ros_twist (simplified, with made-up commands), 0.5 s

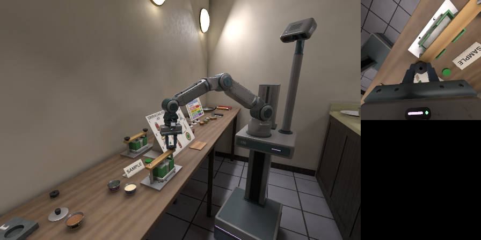R 639 -317 130, 0 0 -100, 79 -61 0, 30. Base. Camera 1286 223 516, -77 -57 -27, -59 81 -1

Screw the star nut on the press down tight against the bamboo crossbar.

twist: {linear: {x: 0.000, y: 0.000, z: 0.000}, angular: {x: -0.01, y: 0.01, z: -2.07}}
gripper: {position: 0.017}
cmd_vel: {linear: {x: 0.000, y: 0.000}, angular: {z: 0.000}}
